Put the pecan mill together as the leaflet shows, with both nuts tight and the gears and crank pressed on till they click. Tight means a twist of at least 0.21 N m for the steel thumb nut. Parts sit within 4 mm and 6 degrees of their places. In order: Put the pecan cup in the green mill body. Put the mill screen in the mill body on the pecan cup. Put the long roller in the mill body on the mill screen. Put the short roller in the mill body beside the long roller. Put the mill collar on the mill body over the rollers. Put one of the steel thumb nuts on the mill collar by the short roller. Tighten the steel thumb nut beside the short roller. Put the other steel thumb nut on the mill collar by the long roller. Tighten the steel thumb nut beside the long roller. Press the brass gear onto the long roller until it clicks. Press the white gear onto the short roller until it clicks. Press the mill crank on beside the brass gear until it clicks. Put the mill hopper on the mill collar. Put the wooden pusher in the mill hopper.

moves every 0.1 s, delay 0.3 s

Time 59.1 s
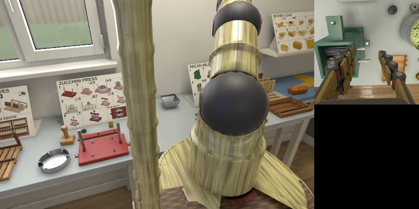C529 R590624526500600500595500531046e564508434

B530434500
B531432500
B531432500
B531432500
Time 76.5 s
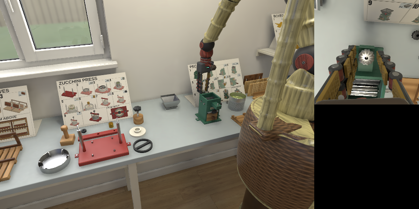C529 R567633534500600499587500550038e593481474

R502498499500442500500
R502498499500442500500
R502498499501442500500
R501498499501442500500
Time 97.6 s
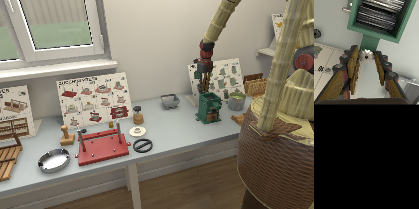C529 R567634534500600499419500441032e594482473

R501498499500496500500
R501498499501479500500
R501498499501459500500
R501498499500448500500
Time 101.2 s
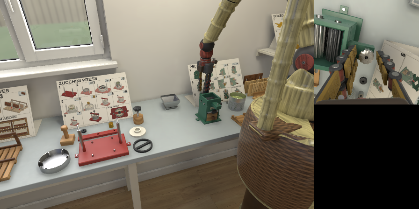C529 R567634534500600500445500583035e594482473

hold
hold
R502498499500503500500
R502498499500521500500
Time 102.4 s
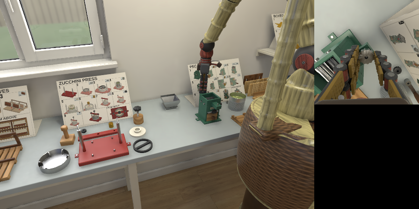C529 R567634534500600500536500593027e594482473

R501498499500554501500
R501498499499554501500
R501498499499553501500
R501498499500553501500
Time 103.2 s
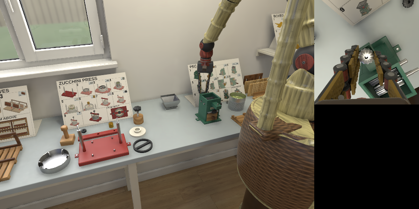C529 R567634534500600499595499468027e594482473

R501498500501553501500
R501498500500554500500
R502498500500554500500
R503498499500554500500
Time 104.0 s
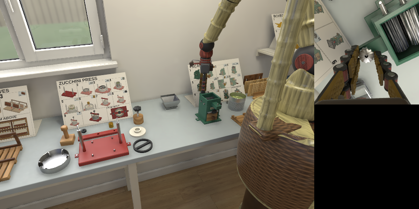C529 R567634534500600499474499403028e594482473

hold
R501498500500514500500
R501498500500526500500
R502498500501521500500
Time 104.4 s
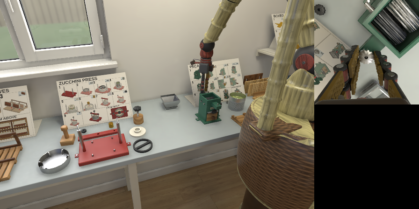C529 R567634533500600499454499411027e594482473

R502498500501509500500
hold
R502498499
R502498499500500500513
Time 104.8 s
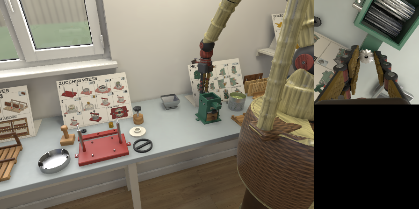C529 R567634534499600500434499425027e594482473

hold
hold
hold
hold
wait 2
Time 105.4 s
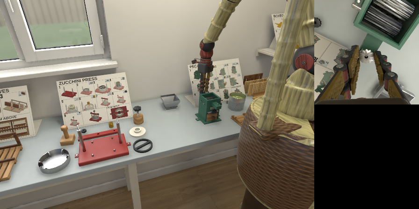C529 R567634534500600500433499426029e594482473

hold
hold
hold
R502484499
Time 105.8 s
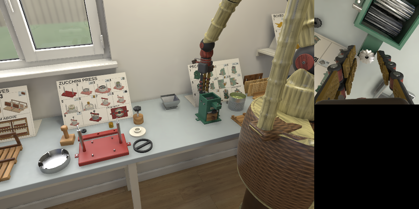C529 R567634534500600500433499425040e594482473

R502468499500498500506
R502453500501493500500
R506450497500488500500
R518460498500484500500
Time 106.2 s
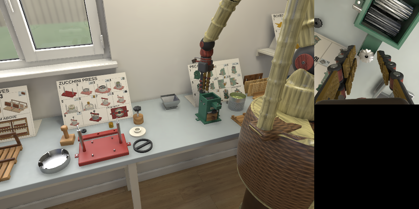C529 R567630534500600500434499425040e594481472

R534477497499482499500
R547497496499482499500
R553508496500483500500
R555515495500484500500
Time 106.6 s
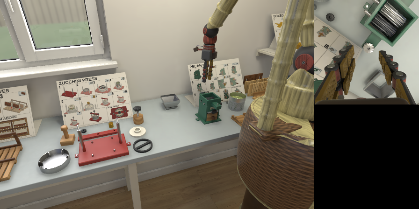C529 R572613533500600500448500414046e599470464

R555515494500484499500
R554515494500484499500
R554516494500484499500
R554516494500485499500
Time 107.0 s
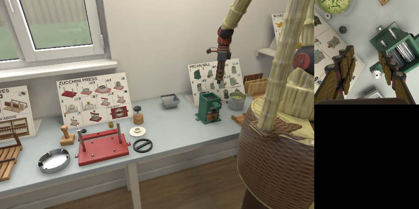C529 R593617532499600500470500405046e609468464

R554516495500485499500
R555516494500484499500
R555516495501484499500
R554516495501485499500
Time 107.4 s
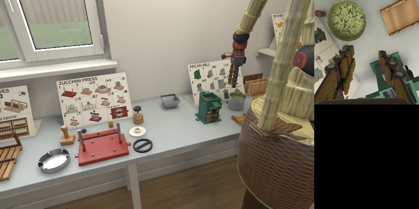C529 R615624531499600499492499400046e619470467

R553516495500485499500
R553516494500484498500
R553517494500484498500
R552520495501484499500
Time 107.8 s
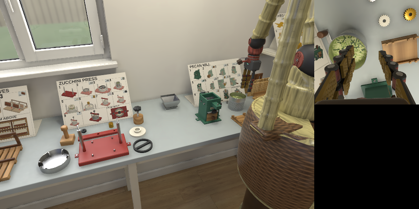C529 R637632529499600500515500401046e630474470

R548524495500484499500
R534532496500484499500
R519537498501486498500
R506535499501490498500
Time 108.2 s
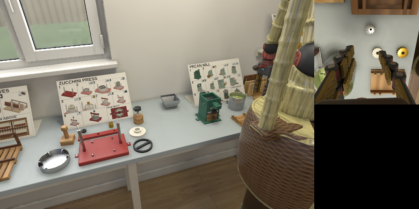C529 R659640528499600500537500407046e643480474

R500527499
R498514499500498499500
hold
hold
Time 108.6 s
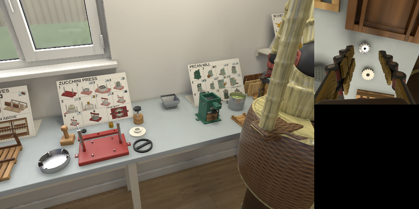C529 R666654528500600499553500415046e651491480

hold
hold
hold
R498499500
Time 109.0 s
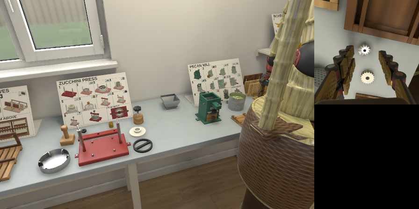C529 R666657527500600499553499415046e651494482

hold
R498498499
hold
hold
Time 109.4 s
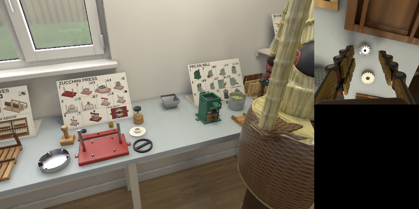C529 R666657528500600499553499415046e651494482

hold
R498507499501500500500
R497516499
R497519498
R499516500501500500500
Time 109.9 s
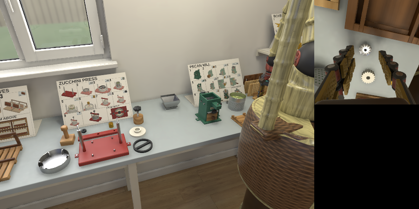C529 R666657528500600499553499415046e651494482

R499514498
R499513498
R499507499
hold
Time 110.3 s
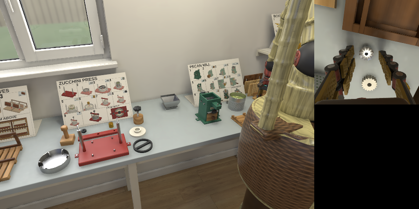C529 R665665528500600500553500415046e651499485

hold
R500498498500500500470
hold
hold
R499498499
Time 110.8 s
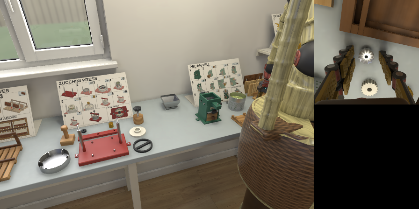C529 R665668528500600500553500415046e652503486

hold
hold
hold
hold
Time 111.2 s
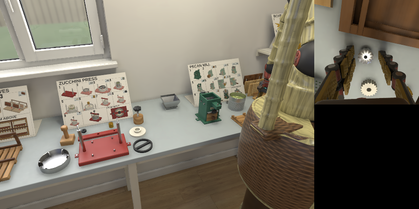C529 R665668528500600500553500415043e652503486

hold
hold
hold
hold
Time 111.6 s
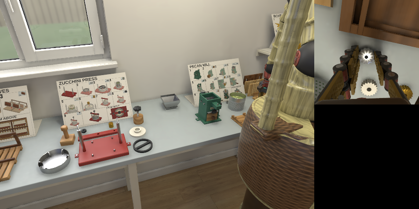C529 R665668528500600500553500415028e652503486

R499483499
R499468499500498500500
R500457499501491500500
R499458497500484500500
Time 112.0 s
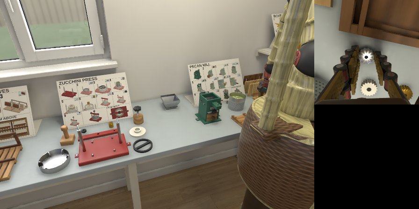C529 R665668527500600500553500415027e652503486

R497459498499480500500
R493462498499480500500
R487468495499480500500
R481473492500479500500
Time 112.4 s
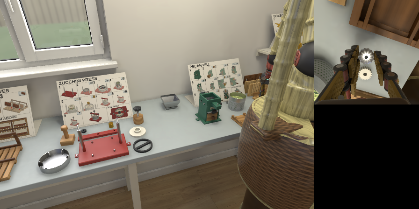C529 R665652527500600501566501425027e650491480

R474478489500479500500
R469481488500480500500
R465484487499480500500
R464485487499480500500
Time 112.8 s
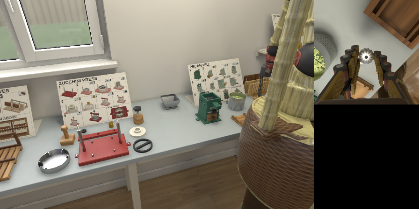C529 R659640525500600501585501447027e645481473

R464486487500480500500
R464486486500480500500
R464485486500480501500
R464485486500480501500
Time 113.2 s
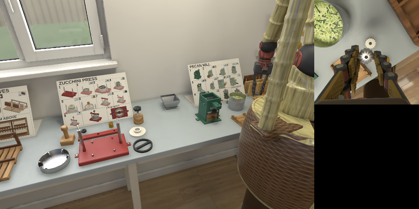C529 R645634520500600500596500473027e637474468

R464486486500480501500
R464486486499480500500
R464485487499480500500
R465485488500480501500
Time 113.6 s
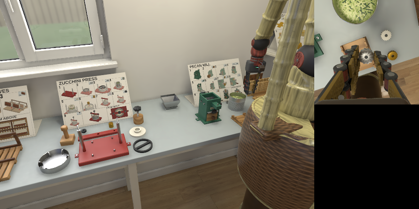C529 R631628514500600501600500502027e629468461

R465486486500480501500
R465486486500480501500
R465485486499480501500
R465485487499480501500
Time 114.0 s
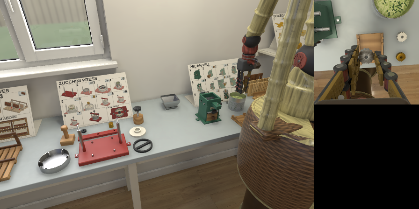C529 R616623508501600501595499531027e621464455

R465486487499480501500
R465486487500479501500
R465485487500479501500
R465485487500480501500
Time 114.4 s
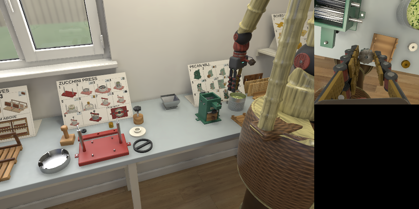C529 R601618503501600500582499557027e615460448

R467489487499480501500
R470493488499480501500
R476501491500480501500
R482510494500480501500
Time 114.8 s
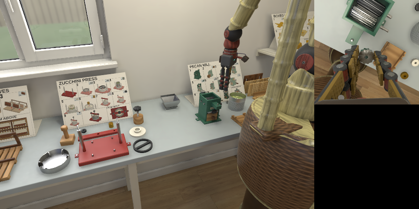C529 R587612497500600501562499578027e610457441

R491521496500481501500
R497528498500483500500
R500529500500488500500
R501526499500493500500
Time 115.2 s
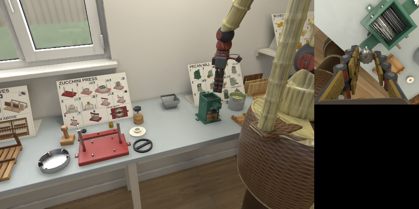C529 R577615493500600500537500593027e605458440

R502515499501497501500
R502504499501499501500
hold
hold
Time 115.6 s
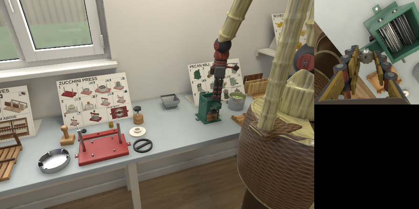C529 R577627493500600499522500597027e600464448

R501498499
hold
hold
R502498500
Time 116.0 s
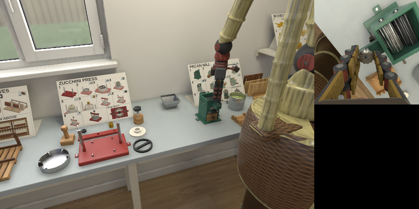C529 R577627493500600500522500598027e600465449

R503498499
hold
hold
hold
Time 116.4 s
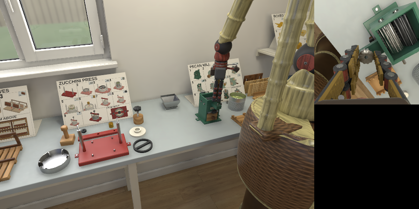C529 R577627493500600500522500598027e600465449

R506502498500501500500
R511505497500502500500
R510507497
R506506498
R503505498
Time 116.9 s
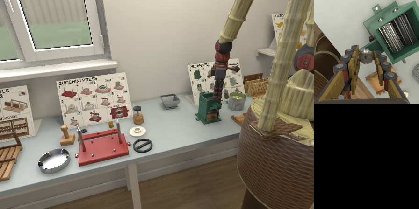C529 R578627493500600500523500597027e601465449

R501503499
R501501500
hold
R502499499
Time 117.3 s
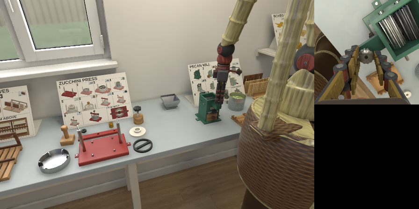C529 R580631493500600500524500597027e601467451

R502498498
R501498498
R500499499
R501503499
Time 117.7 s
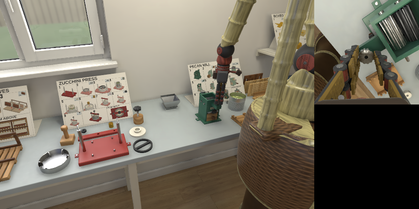C529 R580632493500600500524500597027e601467452

R501505499
R502504499
hold
hold
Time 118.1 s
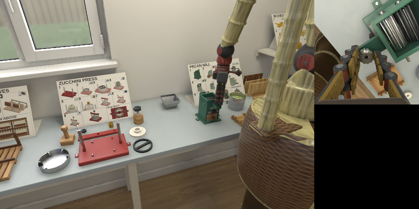C529 R580632492500600500524500597027e600468452

R502501499500521500500
R502501499499543500500
R502500499499553500500
R502500499500553500500
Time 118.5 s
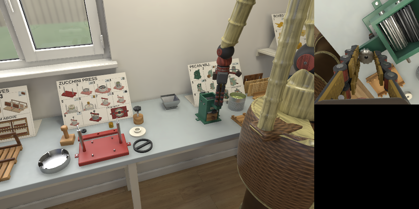C529 R580633493500600500524500597027e600468453

R502500499500554501500
R502500499500554501500
R502500499500554501500
R502500499500553500500
